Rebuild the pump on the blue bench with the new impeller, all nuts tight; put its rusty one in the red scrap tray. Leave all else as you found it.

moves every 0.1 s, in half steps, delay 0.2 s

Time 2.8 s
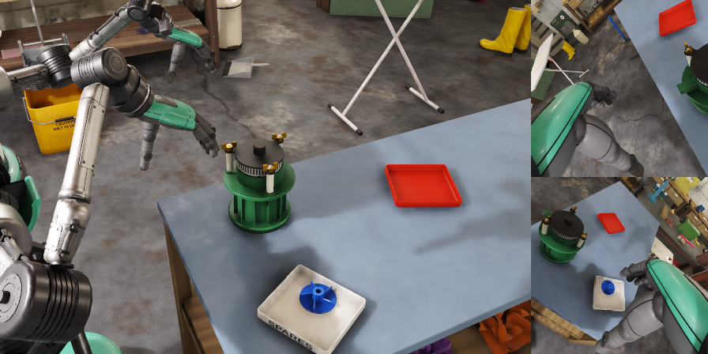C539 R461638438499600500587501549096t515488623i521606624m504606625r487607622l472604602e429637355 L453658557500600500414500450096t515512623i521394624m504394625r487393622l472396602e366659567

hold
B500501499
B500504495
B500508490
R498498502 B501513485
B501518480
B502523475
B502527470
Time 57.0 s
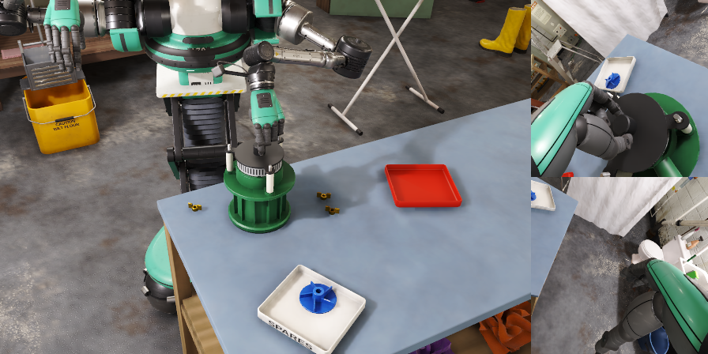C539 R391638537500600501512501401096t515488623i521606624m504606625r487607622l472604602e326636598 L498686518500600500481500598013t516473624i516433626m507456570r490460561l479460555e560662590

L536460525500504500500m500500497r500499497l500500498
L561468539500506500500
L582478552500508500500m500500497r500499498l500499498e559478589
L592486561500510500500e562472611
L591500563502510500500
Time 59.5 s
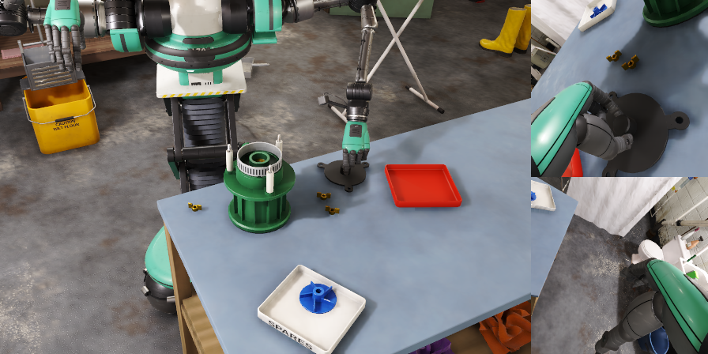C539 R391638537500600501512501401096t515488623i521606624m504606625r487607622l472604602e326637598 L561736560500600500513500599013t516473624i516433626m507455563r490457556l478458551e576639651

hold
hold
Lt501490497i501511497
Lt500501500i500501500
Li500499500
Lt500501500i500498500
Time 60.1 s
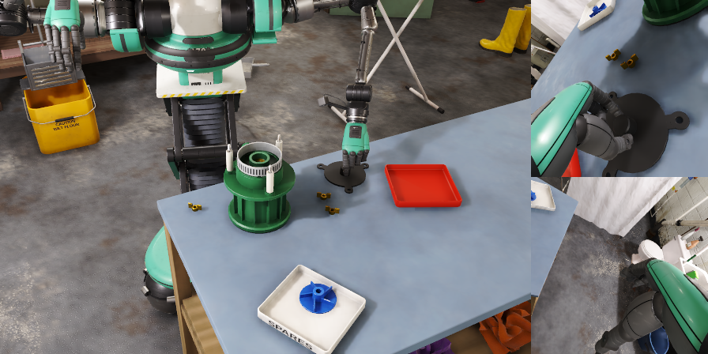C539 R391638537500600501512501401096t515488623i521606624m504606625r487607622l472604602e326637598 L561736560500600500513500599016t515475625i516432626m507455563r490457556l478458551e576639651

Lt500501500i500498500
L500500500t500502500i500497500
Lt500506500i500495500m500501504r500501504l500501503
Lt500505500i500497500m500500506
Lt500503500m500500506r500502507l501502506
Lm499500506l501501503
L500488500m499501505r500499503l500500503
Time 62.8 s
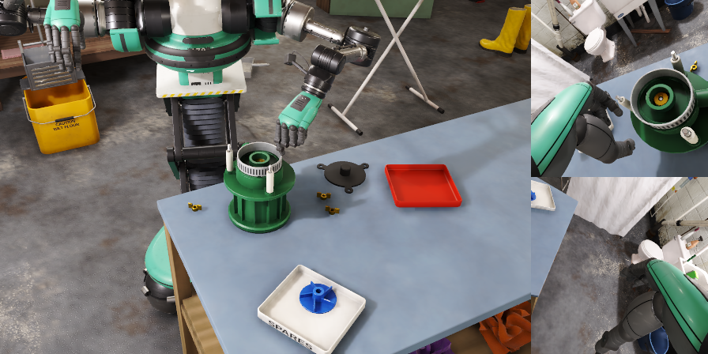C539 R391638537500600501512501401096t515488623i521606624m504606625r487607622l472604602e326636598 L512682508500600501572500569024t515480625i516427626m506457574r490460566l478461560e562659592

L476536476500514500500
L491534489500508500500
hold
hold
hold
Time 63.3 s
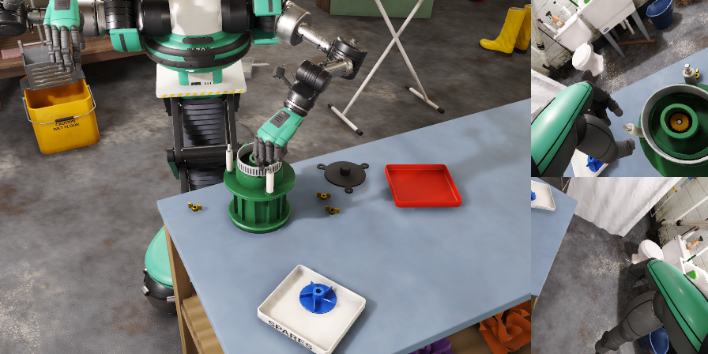C539 R391638537500600501512501401096t515488623i521606624m504606625r487607622l472604602e326637598 L504687499500600501580499560024t515480625i516427626m506457574r490460566l478461560e556662585

hold
L502516500t500496500i500504500
L504530498t500497499i500503499
L504538498t500490498i500510498m500500499r500500499l501499499e505508508
L502534500t500499500i500501500m500500501r500500501l501500500
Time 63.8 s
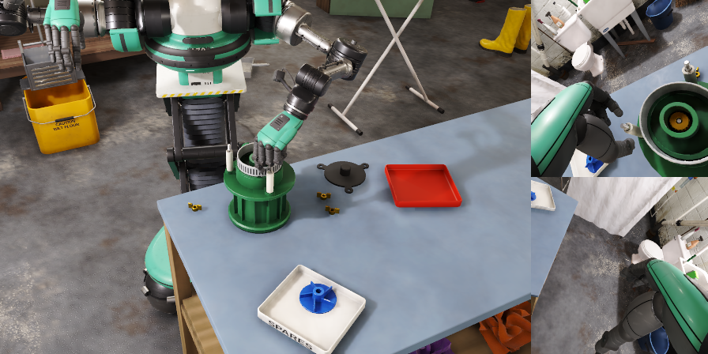C539 R391638537500600501512501401096t515488623i521606624m504606625r487607622l472604602e326637598 L505690499500600501580500560020t515478624i516429626m506457574r490460566l478461560e556663586

L500520500t500494499i500506499m500500499r500500499l500500499
Lt499502501i499498501m500500501r500500501l500500501
Lt500497499i500504499m500500499r500499500l500499500
Lt500502501i500498501m500500501r500500501l500500501
hold
L500500500
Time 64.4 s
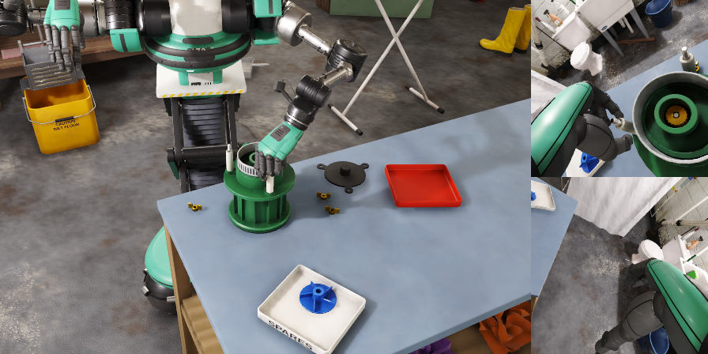C539 R391638537500600501512501401096t515488623i521606624m504606625r487607622l472604602e326637598 L505695499500600501580500560013t515474624i516433625m506457574r490460566l478461560e556664586

Lt500498500i499503500
Lt500494500i500506500
Li500506500
Lt500495500i501506500
Lt500495500
Lt500496500i500501499
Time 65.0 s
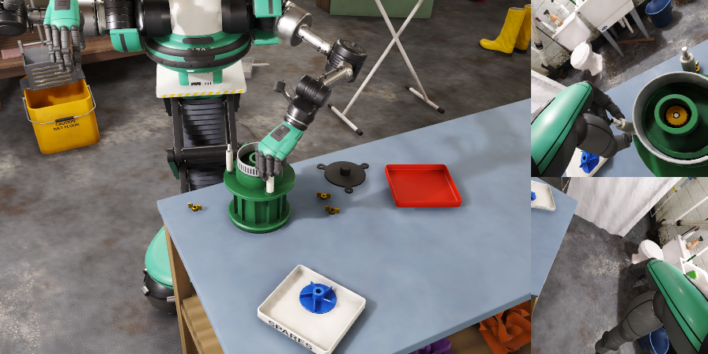C539 R391638537500600501512501401096t515488623i521606624m504606625r487607622l472604602e326637598 L505695499500600501580500560007t515469624i516437626m506457574r490460566l478461560e556664586

Lt500496500
Lt500497499i500506499
Lt500493497i501512497m500500498r500500498l501500498
Lt501488496i503518495m500500497r500500497
L500496502t501487496i503518494m500500497r500500497l501499497
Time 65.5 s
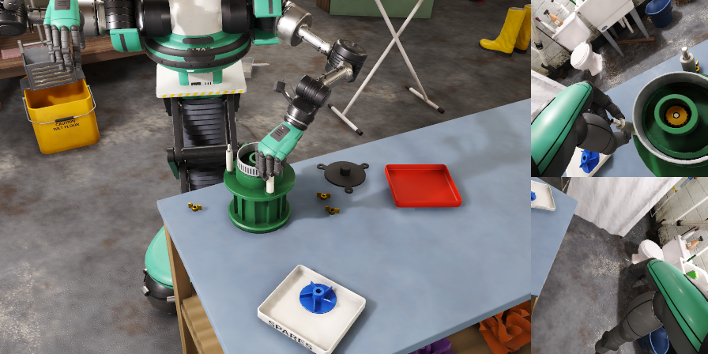C539 R391638537500600501512501401096t515488623i521606624m504606625r487607622l472604602e326637598 L505695499500600501580500560003t515466624i515438626m506457574r490460566l478461560e556664586

L502480502t501487496m500500497r500500497
L502460502i502516494m500500497r500500497l501500497
L502444502m500500497r500500497l500500498
L502438502m500500497r500500497l500500498
L504434502m500500497r500500497l500500498
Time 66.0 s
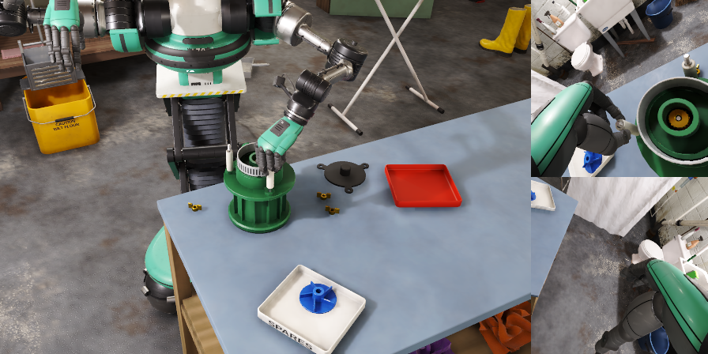C539 R391638537500600501512501401096t515488623i521606624m504606625r487607622l472604602e326637598 L504689499500600500580500560002t515466624i515440626m506456569r490460561l479461555e556661585

L504434500
L504436500m500500497r500499498l500499498
L506442498500498500500
L523466492500496500500
L539496485500494500500i503514495m500499498r500499499l500499499
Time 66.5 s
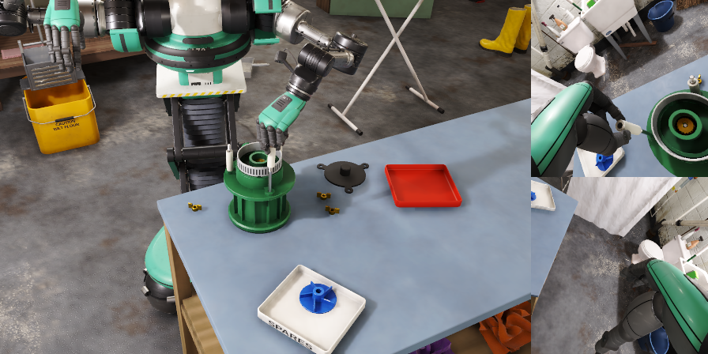C539 R391638537500600501512501401096t515488623i521606624m504606625r487607622l472604602e326637598 L506673499500600500580500560003t515466624i516441625m506456565r490459558l478460552e555655583

L552536480500492500500
L554564480500490500500e513516517
L552586480500488500500t502486495r499499499
L548592482498486500500
L545600483500486500500
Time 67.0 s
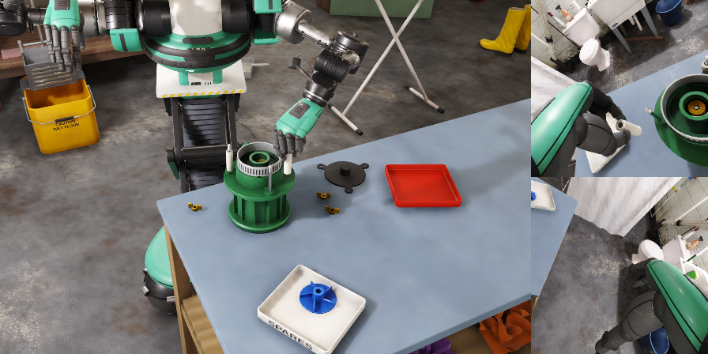C539 R391638537500600501512501401096t515488623i521606624m504606625r487607622l472604602e326636598 L517682494500600500575500566003t515466624i517440626m506455563r490458557l478459552e557658585

L543600483498486500500
L543600483498486500500
L541600483498488500500
L539600485500488500500
L535598487500488500500e490526499
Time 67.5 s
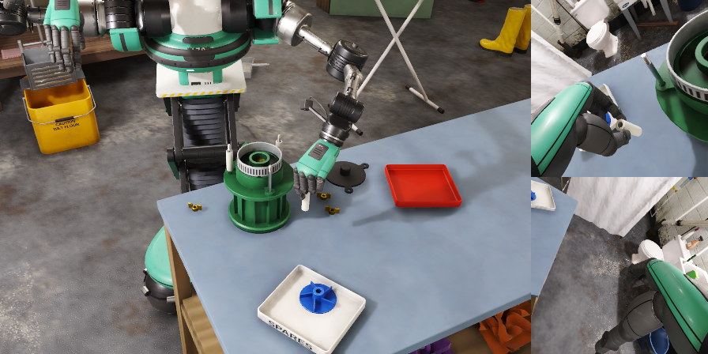C539 R391638537500600501512501401096t515488623i521606624m504606625r487607622l472604602e326636598 L528708490499600500567501574003t515466624i517440626m506455563r490458556l478458551e557667588

L527584490500490500500
L517566493498492500500
L506544496t503486495i501514495r500499499l500500499
L500528500
hold
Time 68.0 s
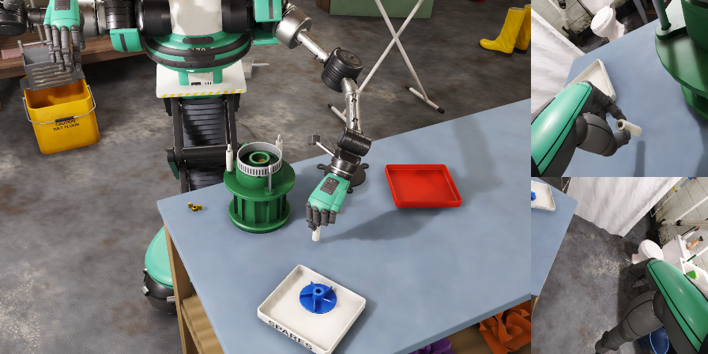C539 R391638537500600501512501401096t515488623i521606624m504606625r487607622l472604602e326637598 L534727488499600500561501579003t515466624i517440626m506455563r490458556l478458551e554673588

hold
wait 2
Lt501493498i501507498
Lt499500500i500501500
Lt500501500i500499500
Lt500501500i500499500
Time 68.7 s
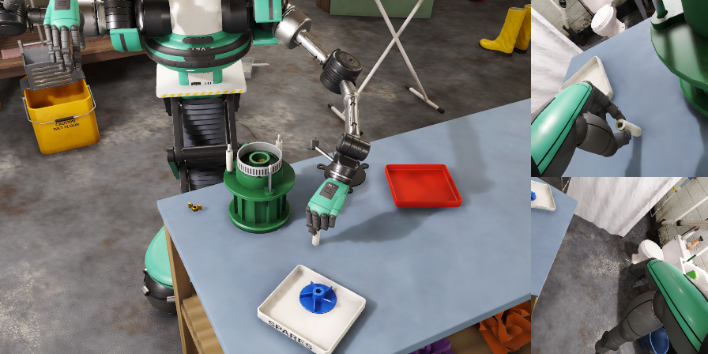C539 R391638537500600501512501401096t515488623i521606624m504606625r487607622l472604602e326636598 L534729488499600499561501579004t515467624i516440626m506455563r490457556l478458551e554673588

Lt501502500i500498500
Lt501502500i500497500
Lt500506500i499494500m500502503r500501504l501501503
Lt499505500m500502505r500501503
Lm500501507r500502507l501502506
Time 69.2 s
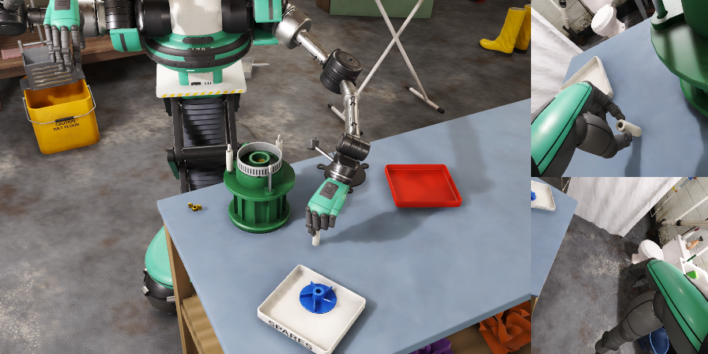C539 R391638537500600501512501401096t515488623i521606624m504606625r487607622l472604602e326637598 L534729488499600499561501579010t516471624i516435626m506456564r490458556l478459551e554673588

Lr500501504l500501503
Li500500499m500500503
Lm500500502r500500502l500500502
L500490500m500500502
L500472500m500500502r500500502
L498452506500494500500m500500502r500500502l501500502
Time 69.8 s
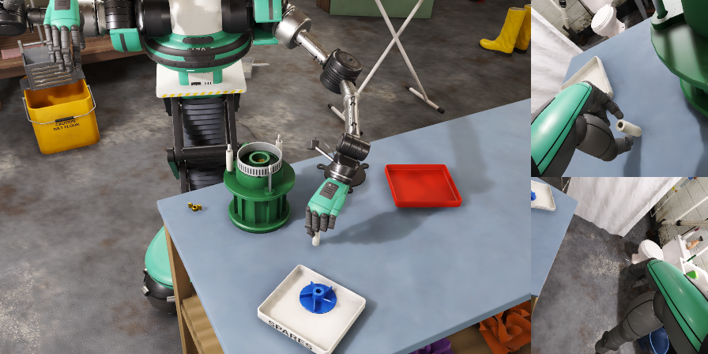C539 R391638537500600501512501401096t515488623i521606624m504606625r487607622l472604602e326637598 L534729488499600499561501579014t515474624i515432625m507457571r490459563l478461557e554673588

L493442513500482500500m500499502
L486440525500472500500
L481440535500464500500
L479440540500462500500
L477438542502462500500
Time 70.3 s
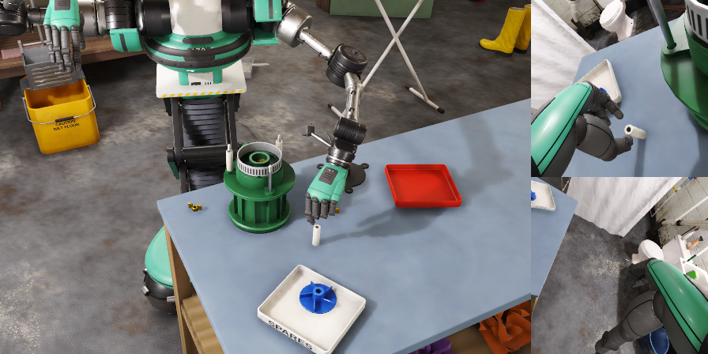C539 R391638537500600501512501401096t515488623i521606624m504606625r487607622l472604602e326637598 L532716491500600499550501587015t515474624i515432625m507456574r490459565l479461559e561669595

L475440544502462500500e526470528
L475440544502460500500
L475442544500460500500
L474442546500462500500
L474444546502462500500
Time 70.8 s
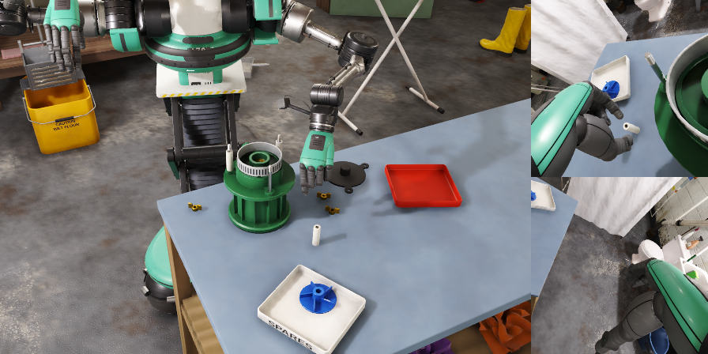C539 R391638537500600501512501401096t515488623i521606624m504606625r487607622l472604602e326636598 L526701502500600499518501598015t515474624i515432625m507456574r490459566l479461559e568662602

L474444548502460500500
L472448548502460500500
L470450550502462500500
L468456554502462500500
L467462560502462500500
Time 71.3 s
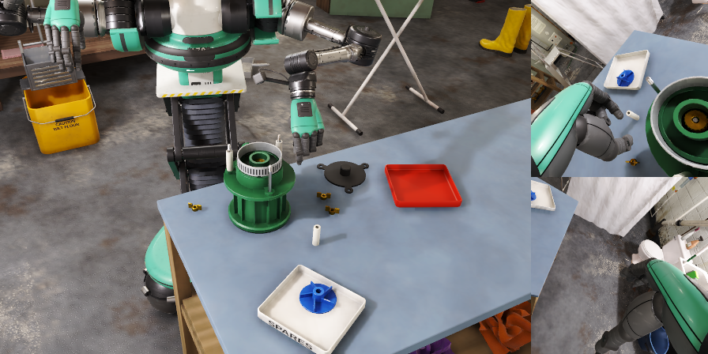C539 R391638537500600501512501401096t515488623i521606624m504606625r487607622l472604602e326636598 L520688514501600499484501599015t515474624i515432625m507456574r490459566l479461559e569659602

L467480562502462500500
L465502561502462500500e490498479
L470522552502466500500
L481534535502472500500
L489530517504480500500
